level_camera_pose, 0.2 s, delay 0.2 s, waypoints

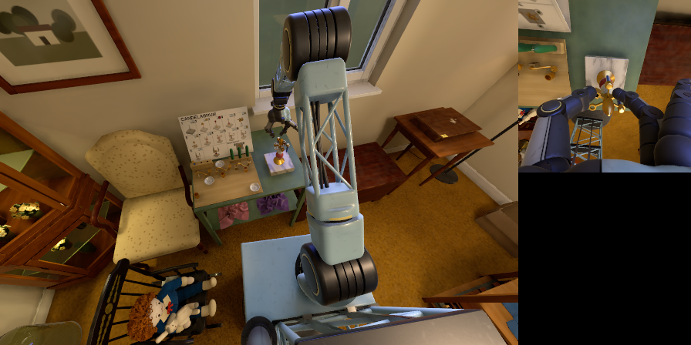R 104 723 791, 2 100 1, 96 -2 27, 27, tips 0 -26 176, 30 120 161, 0 24 178, -30 124 157. Base. Head -7 54. Camera 1741, 0 81 58, 100 0 0
R526681448502600501596498527027t500500500i500500500m500500500r500500500 B500500500 E500500

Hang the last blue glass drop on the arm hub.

R497677443503600501597497526028t500499500i500504496m500501500
